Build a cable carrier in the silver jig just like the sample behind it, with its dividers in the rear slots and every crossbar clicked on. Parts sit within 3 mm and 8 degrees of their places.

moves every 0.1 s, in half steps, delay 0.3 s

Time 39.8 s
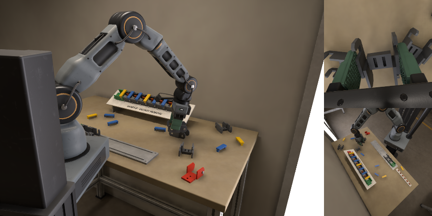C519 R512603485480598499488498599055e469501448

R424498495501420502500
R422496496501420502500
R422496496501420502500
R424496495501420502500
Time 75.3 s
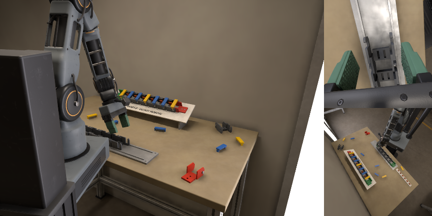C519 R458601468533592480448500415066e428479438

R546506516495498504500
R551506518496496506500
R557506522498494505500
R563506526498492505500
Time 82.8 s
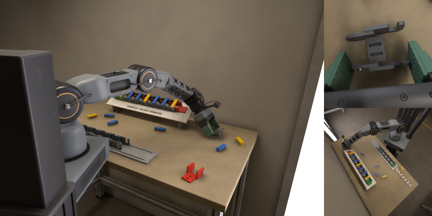C519 R564618506556576467449500414083e478546470

hold
R500504500
R500504500
hold
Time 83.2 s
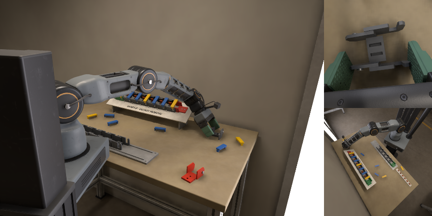C519 R564619506556576467449500414083e478547470

R500500500
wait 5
R499500498500502500511
hold
hold
hold
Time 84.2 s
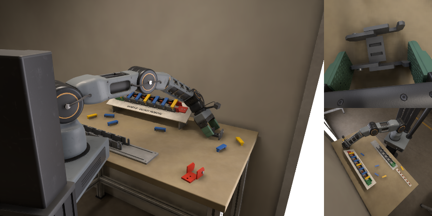C519 R564619506556576467449500414083e478548470

hold
hold
R500484500
R500456500
R498432501
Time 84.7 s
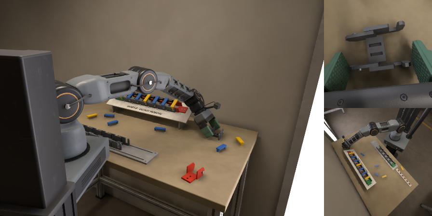C519 R564619506555576467449500414094e478548470

R498428501
R498446496504506500481
R498478490512516504500
R496502484519526505500
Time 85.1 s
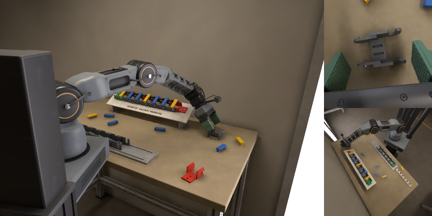C519 R564609506555576467449500414094e478542469

R495510483526534506500
R493510483531540507500
R493508483534544508500
R494508485534548508500
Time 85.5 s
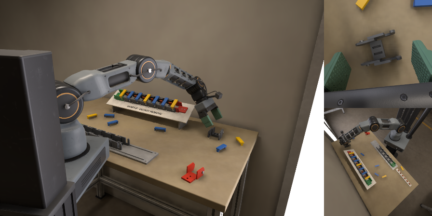C519 R563605504549581468438507422091e478536468

R495508487534550509500
R496506491536552509500
R498502494536554509500
R499498498537554511500
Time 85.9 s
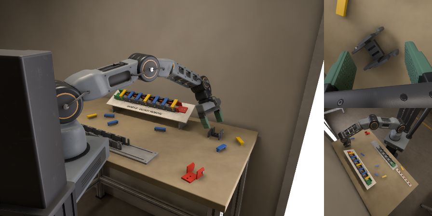C519 R562607501537589474418518446075e480535464

R503496501535554511500
R506494504532552510500
R508492508532550510500
R510490509531546511500
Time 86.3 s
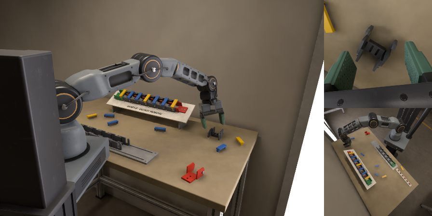C519 R561607500521597489402521493075e483534460

R512488508528542510500
R512490508525538509500
R512488508523532508500
R507502506516522506500
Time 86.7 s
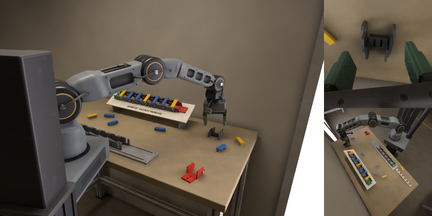C519 R563605501513599505406510531075e486535457

R503524503
R501538502
R500534500
R500520500
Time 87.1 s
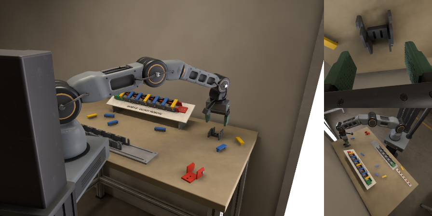C519 R565605502510598516414500551075e488537454

hold
R500502500
hold
hold
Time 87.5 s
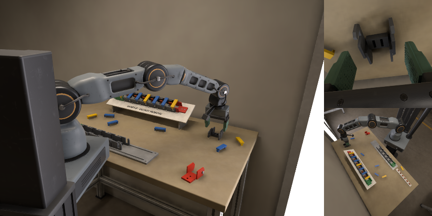C519 R565611502510598516414500551075e488541455

R502516499
R502532499500502500500
R500540500
R501532502500500500460
R501518502500500500460
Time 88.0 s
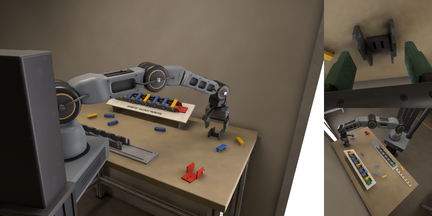C519 R565613502510598516414500551075e489542455

R500508500500500500460
hold
R500500500500500500460
R500498500500500500460
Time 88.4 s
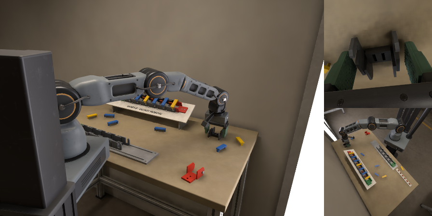C519 R566619503510598516414500551070e489547455

R497496499500500500490
R487478495502496499490
R472462490500490500490
R446462479501480502500
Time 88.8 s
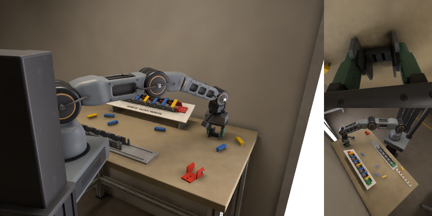C519 R566619502510598516414500551055e489547455

R420474470501472502500
R401480461501464502500
R386480455500452504500
R376484452500442504500
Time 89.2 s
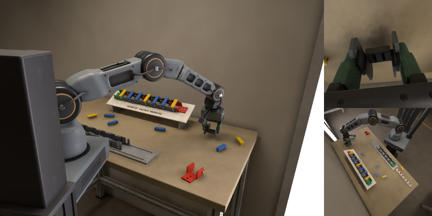C519 R560613500509598517411500545055e487532454

R371484450500436504500
R371484450500432504500
R373484449498430505500
R373484449498430505500
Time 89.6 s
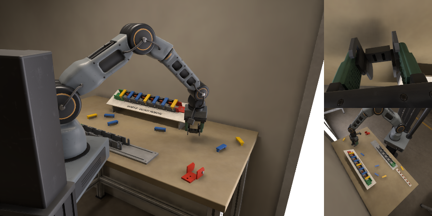C519 R533609490500598520400499508055e477509449

R373484449498432505500
R373484449497434503500
R374484448497436503500
R377486450497442503500
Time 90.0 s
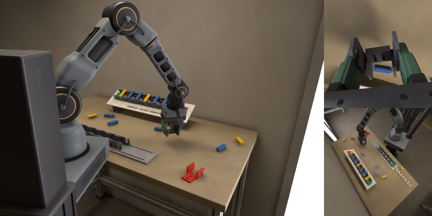C519 R507605480489598516409496459055e465495443

R385488453497450503500
R399494460497460503500
R419504467497472503500
R445516477499482503500
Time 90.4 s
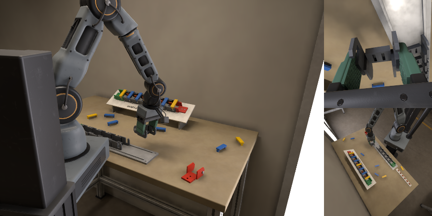C519 R481602469482598508434494425055e451485437

R476522490
R493520499
R500510500
hold
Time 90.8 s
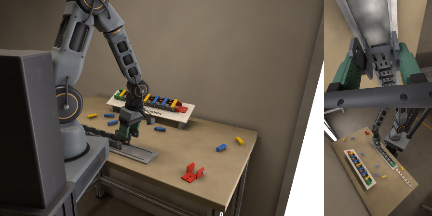C519 R465603463480598503449492414055e443481434

hold
R501500502
hold
hold
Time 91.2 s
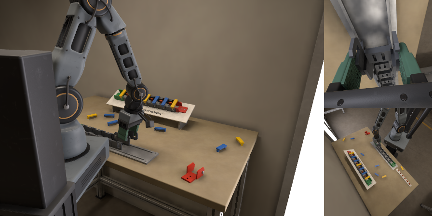C519 R465605463480598503449492414055e444482436

R504500498
R507502497
R509502496
R511502495
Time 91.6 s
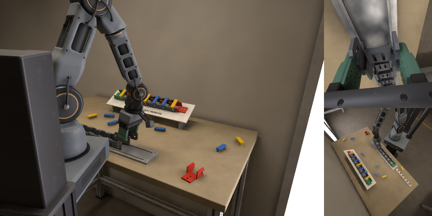C519 R465606463480598503449492414055e444482436

R511502495
R507506497
R502510499
R501508502
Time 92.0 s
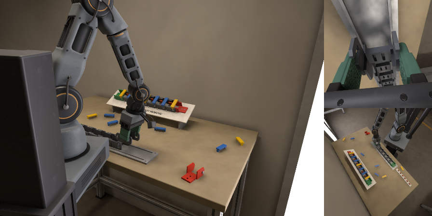C519 R467606462480598503449492414055e446482436

R502506506
R502504506
R501506502502500499500
R500508500505500496500
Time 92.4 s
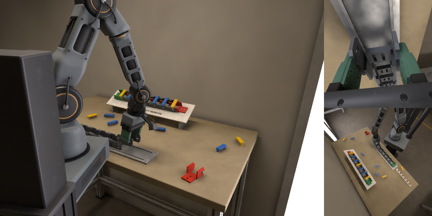C519 R468608462480598503449492414055e447483437

R499510498508500494500
R498510496508500494500
R498510496507500497500
R499510498504500498500
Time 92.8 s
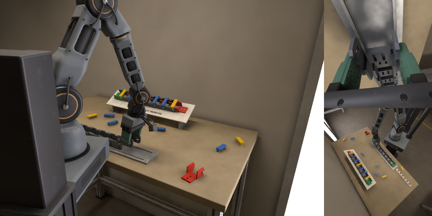C519 R468609462481598505449494414055e448484437

R499512498502500499500
R500512500
R500512500
R500512500
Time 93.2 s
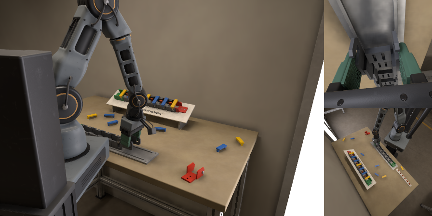C519 R468611462484598509449500414055e449484437

R500510500
R500510500
R500512500
R500512500
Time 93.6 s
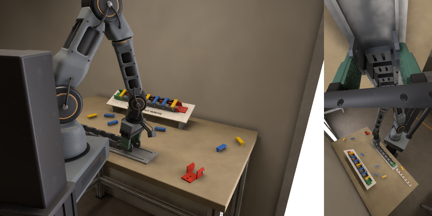C519 R468614462484598510449500414055e451485439

hold
hold
R498504501500500500510
hold
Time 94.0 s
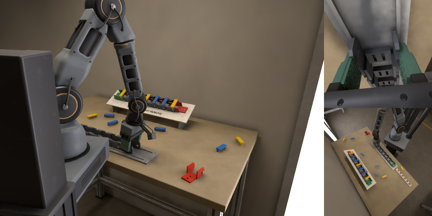C519 R468616462484598510449500414055e453487440

hold
hold
R500498500
R500478500
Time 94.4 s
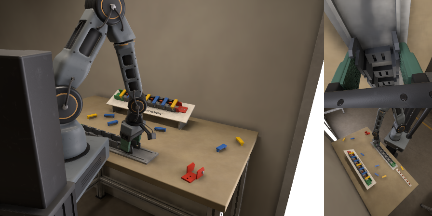C519 R468616462484598509449500414062e453487441

R504454498500502500500
R528448479498518496500
R560458457494542492500
R582476442490562491500
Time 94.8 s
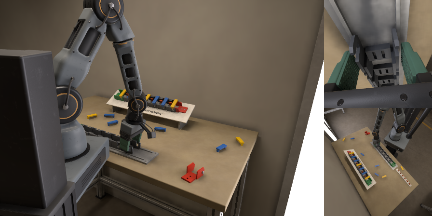C519 R468614462484598510449500414065e452486440

R589490437487574490500
R585498438485578489500
R581500440483580490500
R577500442482582494500
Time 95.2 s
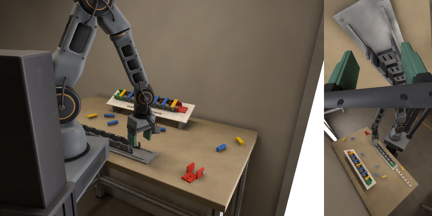C519 R480606453492599509424500435065e448482431

R576500442481582497500
R576500442480580500500
R576500442481580501500
R579500439482580503500
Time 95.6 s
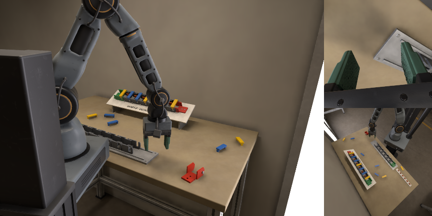C519 R497606440500600500401500487065e453483427

R583502435483578505500
R577508442485566506500
R566516451490550506500
R541522468493530505500
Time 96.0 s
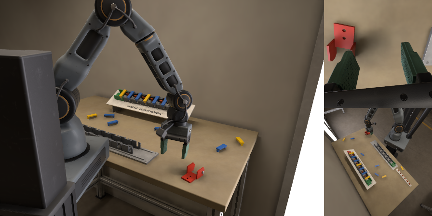C519 R511606430495599489407499537065e463488425

R518526486
R504520498499502498500
hold
hold
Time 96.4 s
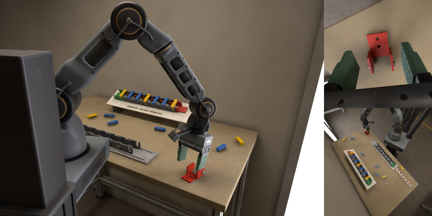C519 R524609419485598485428499569065e474497422

hold
R499518503
R500534504
R501542502
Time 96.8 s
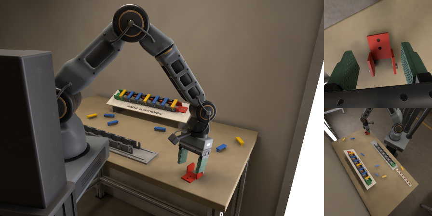C519 R524611419486598485428500569065e476498422

R500536500500498500460
R500522500500500500460
R500506500500500500460
R500500500500500500460
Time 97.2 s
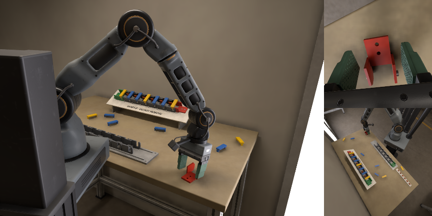C519 R524618419486598485428500569065e479501422

R500500500500500500460
R500500500500500500460
R498496501500498500490
R490480506500490500490
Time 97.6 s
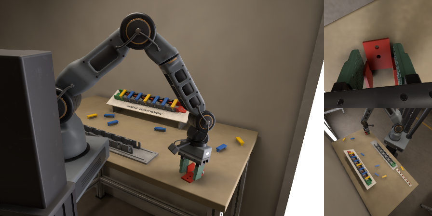C519 R524619419486598485427500569046e480503422

R478462516500480500490
R459458532501458502500
R442466544502440504500
R438476548502430504500
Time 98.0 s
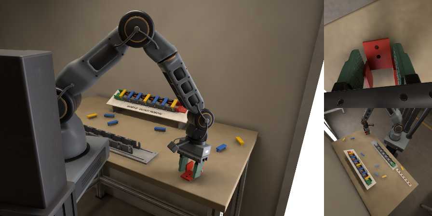C519 R524618420486598485426500567045e479501423

R439480547502428504500
R444484543500426504500
R448486541499426503500
R450486541499428503500
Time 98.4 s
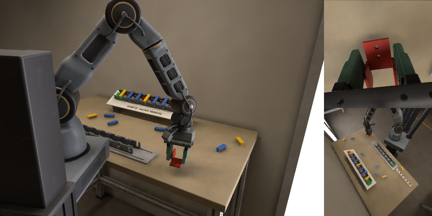C519 R513611428492598481406499533045e469493427

R448484541500428504500
R446484542500428504500
R444484543500428504500
R440486549499428503500
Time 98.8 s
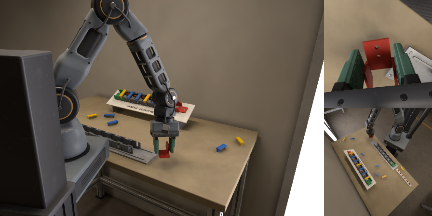C519 R501607438502598478404496474045e459487431

R437488550497432503500
R443498545499446503500
R455508536499460503500
R474518520501480502500
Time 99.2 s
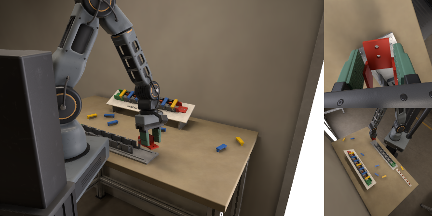C519 R488604448511597481430494429045e448482433

R490522508
R500516500
R502506499500500500500
R500500500
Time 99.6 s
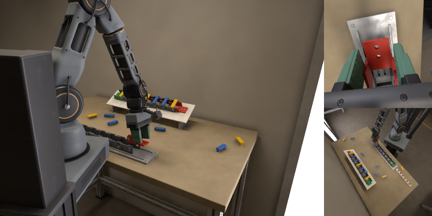C519 R481605454514597483450492414045e443482436

hold
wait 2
R501500502500502500500
R503502501
R503506501502502499500
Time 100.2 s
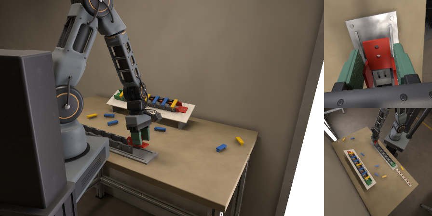C519 R480607454514598483450492414045e445482437

R500508500
R501506502
R502504506
R503506503
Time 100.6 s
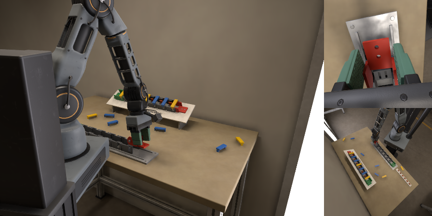C519 R481607454514598483449492414045e445483438

R501508502502500499500
R501508497506500498500
R499510498508500494500
R499510498508500494500
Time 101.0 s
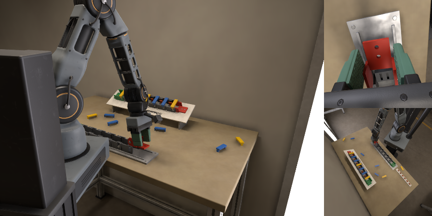C519 R481609455514598484448493415045e447483439

R497512499506498498500
R497514499502498499500
R496516500
R498512501499498498500
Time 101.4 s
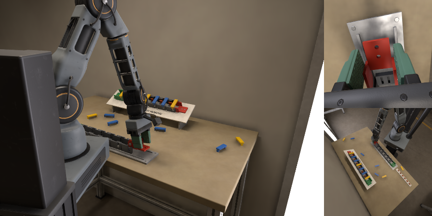C519 R481611454517598489448499415045e447484439

R500512500
R502512499
R502510499
R500510500
